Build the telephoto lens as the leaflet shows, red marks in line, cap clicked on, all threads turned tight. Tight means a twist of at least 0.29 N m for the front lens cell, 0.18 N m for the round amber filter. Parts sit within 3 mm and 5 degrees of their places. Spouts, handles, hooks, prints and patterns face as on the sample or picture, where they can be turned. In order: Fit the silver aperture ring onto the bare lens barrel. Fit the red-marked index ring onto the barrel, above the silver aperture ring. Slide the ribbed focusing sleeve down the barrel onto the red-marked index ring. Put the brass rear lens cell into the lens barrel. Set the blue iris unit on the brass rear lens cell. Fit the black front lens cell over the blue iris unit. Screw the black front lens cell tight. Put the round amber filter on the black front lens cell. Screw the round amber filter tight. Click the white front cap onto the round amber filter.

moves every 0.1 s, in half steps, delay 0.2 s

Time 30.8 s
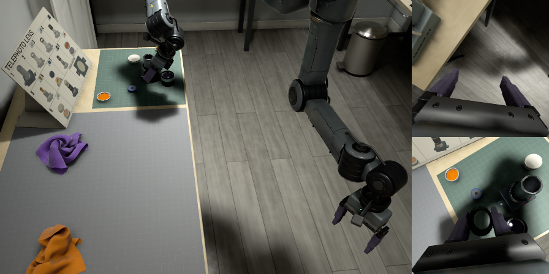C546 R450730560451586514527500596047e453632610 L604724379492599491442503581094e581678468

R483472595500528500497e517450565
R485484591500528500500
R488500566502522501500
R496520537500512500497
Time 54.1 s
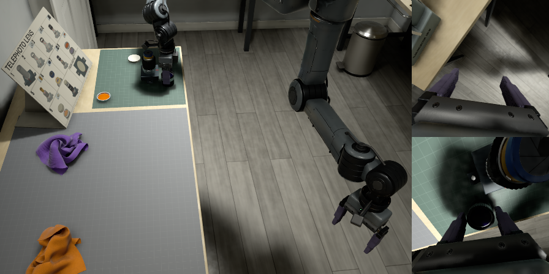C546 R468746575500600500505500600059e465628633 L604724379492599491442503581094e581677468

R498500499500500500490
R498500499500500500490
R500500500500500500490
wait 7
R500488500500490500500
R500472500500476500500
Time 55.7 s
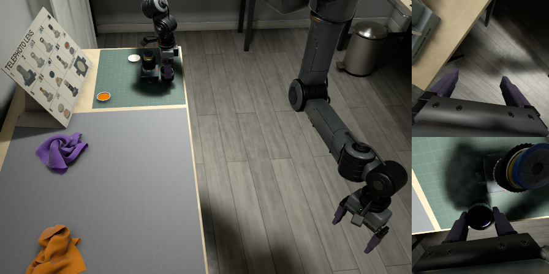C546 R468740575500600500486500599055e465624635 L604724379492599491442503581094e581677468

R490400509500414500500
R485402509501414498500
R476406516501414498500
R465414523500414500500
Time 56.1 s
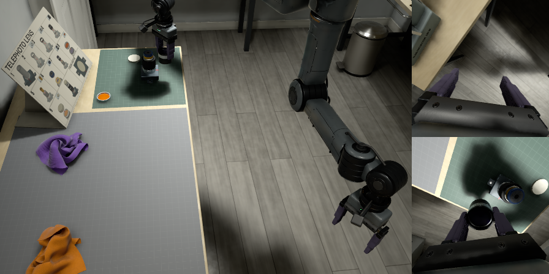C546 R466718576500600500430500571055e466612642 L604724379492599491442503581094e581677468

R449450536500414500500
R436492545500414500500
R438534542500416500500
R451560532500422500500
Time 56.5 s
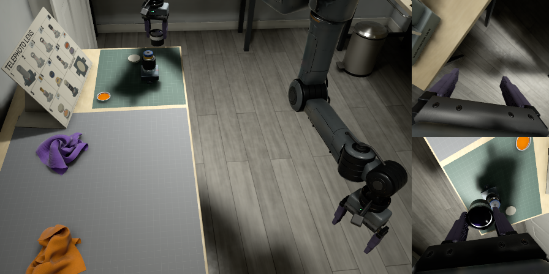C546 R457701583500600500400500504055e470602648 L604724379492599491442503581094e581677468

R473562519499440502500
R487548510499462502500
R496530505502482501500
R500518500
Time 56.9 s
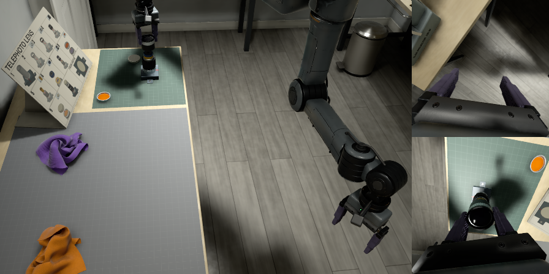C546 R448713589500600500411500454055e470604648 L604724379492599491442503581094e581677468

hold
hold
hold
hold
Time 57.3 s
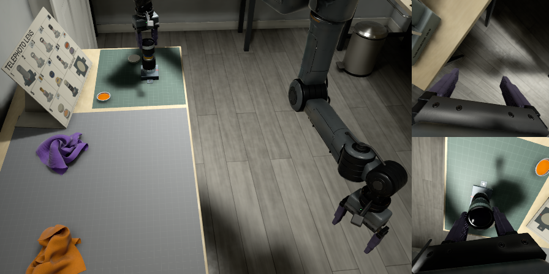C546 R447717589500600501413500450055e469606646 L604724379492599491442503581094e581677468

R497506501
R497512501497500501500
R499514502e497498497
R499514502500500500500
R498518499
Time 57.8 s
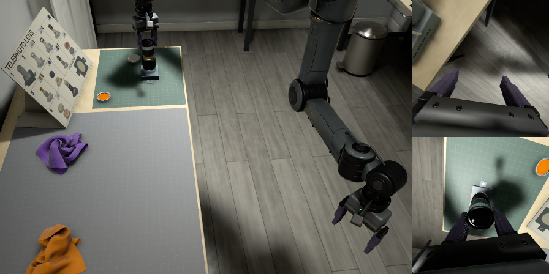C546 R447718589500600500413500450055e469606646 L604724379492599491442503581094e581677468

R502522501
R502518501
R500510500
R498506499
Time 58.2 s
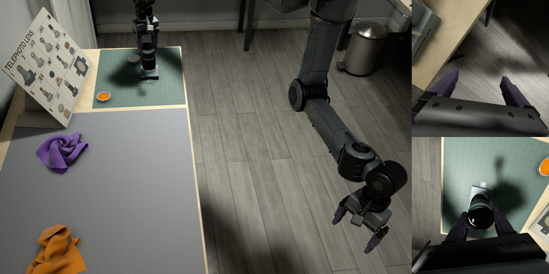C546 R447722590500600500413500450055e468607645 L604724379492599491442503581094e581677468

R498506499
hold
hold
R500502500500526500500
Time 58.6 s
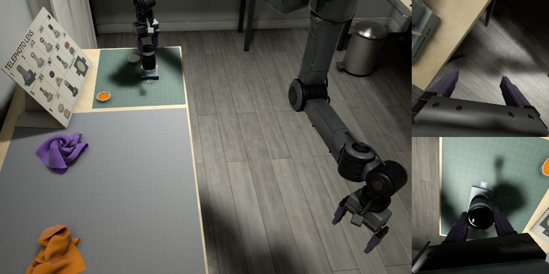C546 R447724589500600500413500450055e467608644 L604724379492599491442503581094e581677468

R500502500500554500500
R500502500500578500500
R500502500500596500500
R500502500500602500500
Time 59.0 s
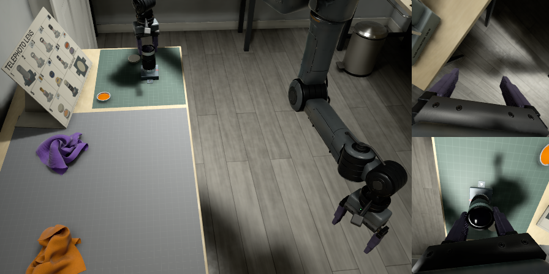C546 R447724590500600500405500468055e468609644 L604724379492599491442503581094e581677468

R500500500500604500500
R500500500500604500500
R500500500500604500500
R500500500500604500500
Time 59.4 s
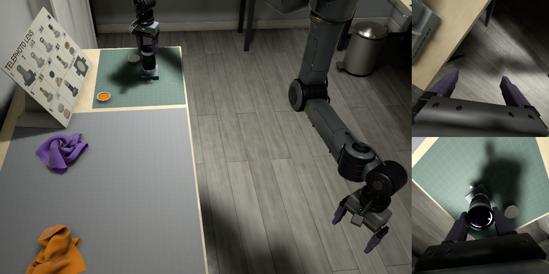C546 R447724590500600500409500542055e468609645 L604724379492599491442503581094e581677468

R500500500500604500500
R500500500500604500500e494498493
R500500500500604500500
R498500499500604500500
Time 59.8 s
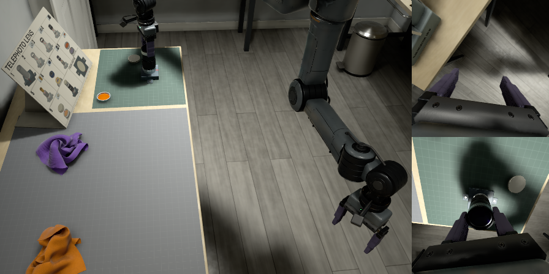C546 R447724589500600500467500594055e469610645 L604724379492599491442503581094e581677468

R498500499500602500500
R498500499500602500500
R498500499500604500500
R498500499500604500500
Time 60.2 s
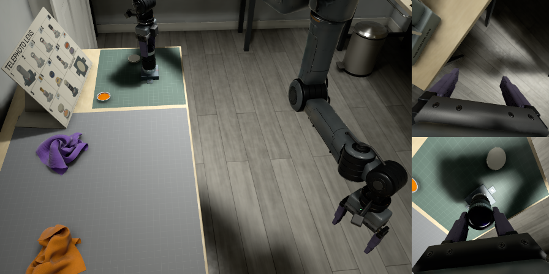C546 R447724589500600500544500590055e468610645 L604724379492599491442503581094e581677468

R498500499500604500500
R498500499500604500500
R498500499500602500500
R500500500500602500500
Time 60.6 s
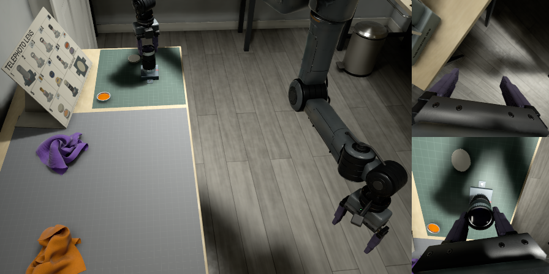C546 R447724589500600500595500531055e469611645 L604724379492599491442503581094e581677468

R500500500500604500500
R499500502500604500500
R499500502500602500500
R499500502500604500500e498496499
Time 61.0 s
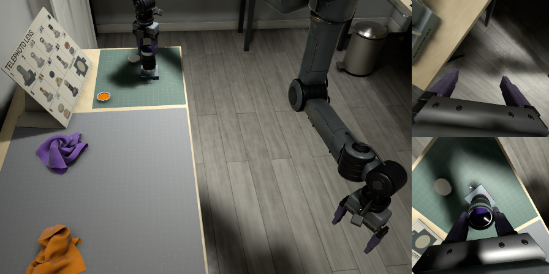C546 R447724589500600500588500453055e469611645 L604724379492599491442503581094e581677468

R499500502500604500500
R500500500500604500500
R500500500500598500510
R500500500500574500500
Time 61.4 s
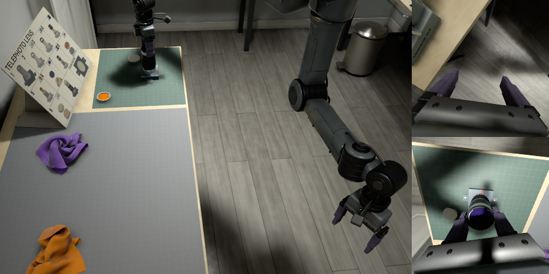C546 R447724589500600500529500404055e469611645 L604724379492599491442503581094e581677468

R500500500500546500500
R500500500500522500500
R500500500500508500500
hold
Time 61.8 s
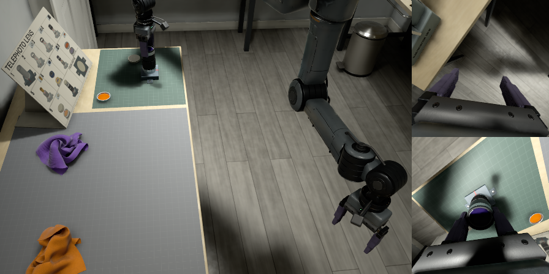C546 R447724589500600500472500404055e470611645 L604724379492599491442503581094e581677468

hold
hold
hold
R500500500500474500500
R500500500500446500500
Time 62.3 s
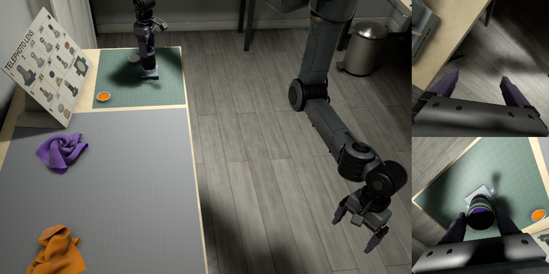C546 R447724589500600500469500405065e470611645 L604724379492599491442503581094e581677468

R500500500500422500500
R501500498500404500500
R501500498500396500500
R500500500500396500500
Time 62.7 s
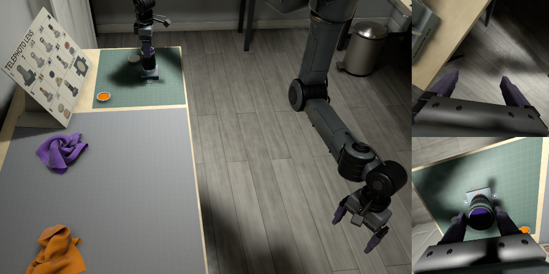C546 R447724589500600500506500400065e470611645 L604724379492599491442503581094e581677468

R502500501500396500500
R502500501500394500500
R500500500500394500500e494494498
R500500500500396500500
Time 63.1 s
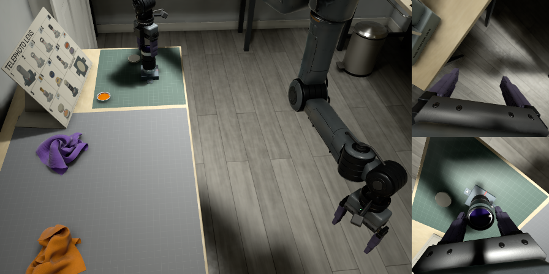C546 R447724589500600500582500443065e469611645 L604724379492599491442503581094e581677468

R498500499500396500500
R501500503500396500500
R500500500500396500500
R500500500500396500500
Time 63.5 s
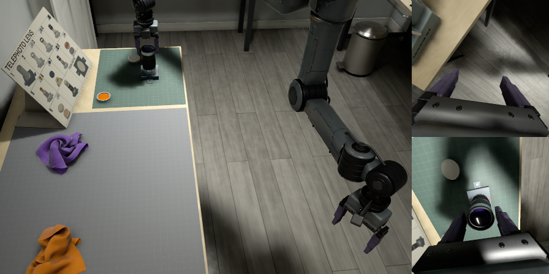C546 R447725589501600500598500520065e469611645 L604724379492599491442503581094e581678468

R500500500499394502500
R500500500499394502500
R500500500500396500500
R500500500500396500500
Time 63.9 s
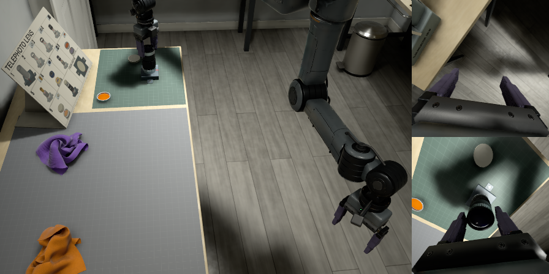C546 R447725589500600500553500585065e469610645 L604724379492599491442503581094e581678468

R500500500500396500500e494492498
R500500500500396500500
R498498499500396500500
R500500500500394500500
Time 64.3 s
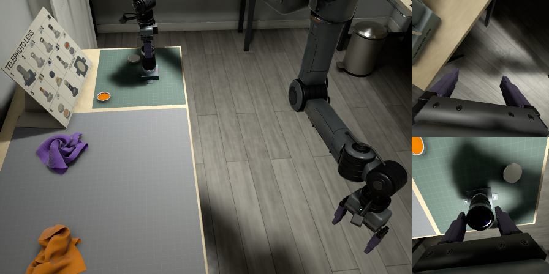C546 R447725589500600500476500597065e468610645 L604724379492599491442503581094e581678468

R500500500500394500500
R500500500500396500500
R500500500500396500500
R500500500500396500500
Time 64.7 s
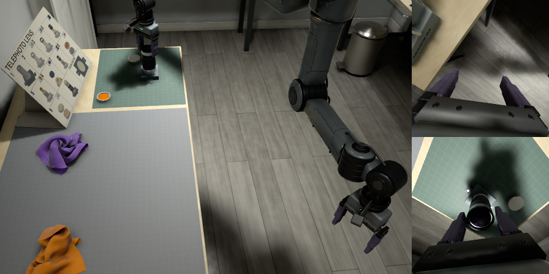C546 R447724589500600500418500558065e468609644 L604724379492599491442503581094e581678468

R500500500500396500500
R500500500500400500500
R500500500500424500500
R500500500500452500492
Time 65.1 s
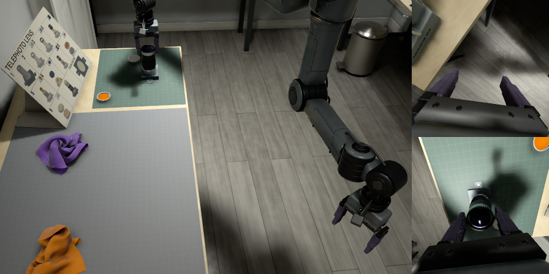C546 R447724589500600500404500472065e468609644 L604724379492599491442503581094e581678468

R500500500500474500500
R500500500500490500500
R500500500500496500492
R500500500500504500500
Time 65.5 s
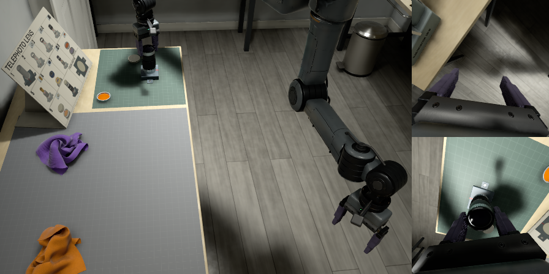C546 R447724589500600500418500442057e468609644 L604724379492599491442503581094e581678468

R500500500500526500492
R500500500500550500500
R500500500500578500500
R500500500500598500500e499496502
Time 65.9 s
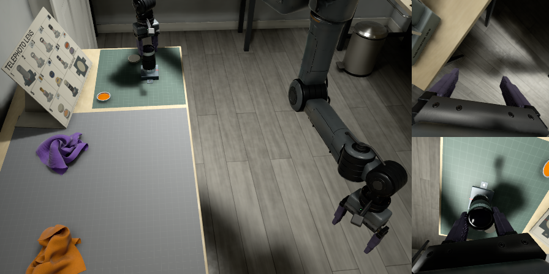C546 R447725589500600500412500453054e468609644 L604724379492599491442503581094e581678468

R500500500500604500500
R500500500500606500500
R500500500500606500500
R500500500500606500500
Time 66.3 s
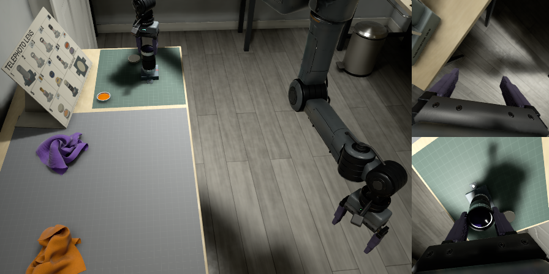C546 R447725589500600500403500525054e467609644 L604724379492599491442503581094e581677468

R500500500500606500500
R500500500500606500500
R500500500500604500500
R500500500500606500500
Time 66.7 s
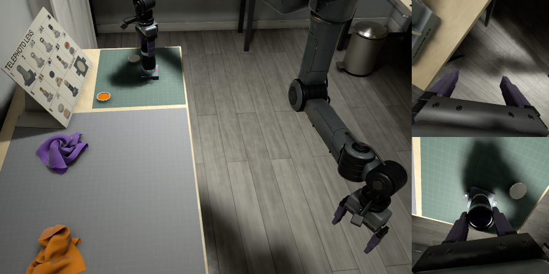C546 R447725589500600500443500582054e468610644 L604724379492599491442503581094e581677468

R500500500500606500500e498496499
R500500500500606500500
R500500500500606500500
R500500500500606500500
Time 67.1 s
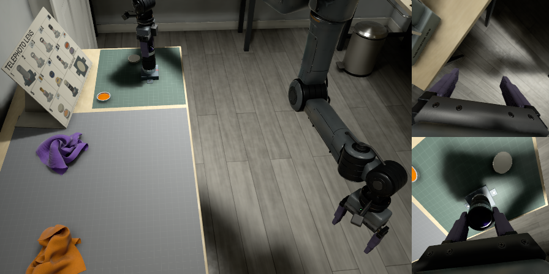C546 R447725589500600500531500595054e468610645 L604724379492599491442503581094e581677468

R500500500500606500500
R500500500500606500500
R500500500500606500500
R500500500500606500500
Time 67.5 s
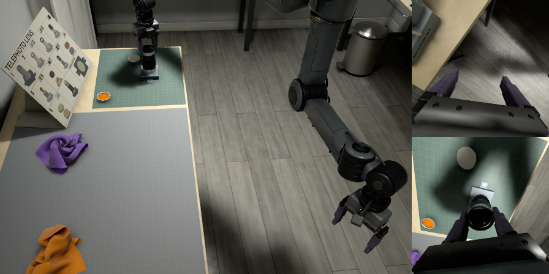C546 R447725589500600500586500552054e469610645 L604724379492599491442503581094e581677468

R500500500500606500500
R500500500500606500500
R500500500500606500500
R500500500500606500500e496496499
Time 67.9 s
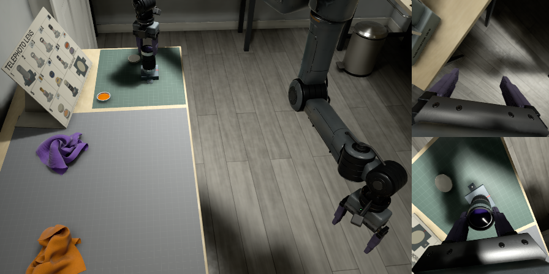C546 R447725589500600500593500463054e469611645 L604724379492599491442503581094e581677468

R500500500500606500500
R500500500500606500500
R500502500500604500500
R500502500500600500511
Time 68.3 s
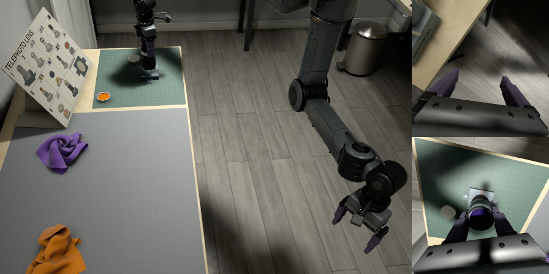C546 R447725589500600500537500407054e469611645 L604724379492599491442503581094e581677468

R500502500500576500500
R500500500500548500500
R500500500500522500500
R498500499500506500500
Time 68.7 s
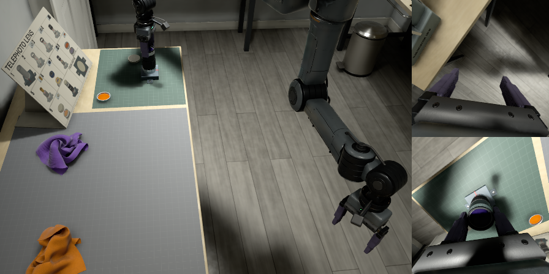C546 R447725589500600500477500403056e470612645 L604724379492599491442503581094e581677468

hold
hold
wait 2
R500500500500474500500
R500500500500446500500
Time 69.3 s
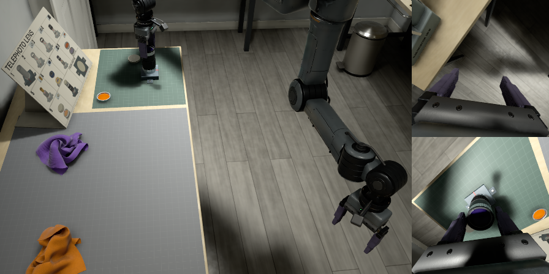C546 R447725589500600500467500406065e470612645 L604724379492599491442503581094e581677468

R500500500500422500500
R500500500500404500500
R500500500500398500500
R500500500500396500500
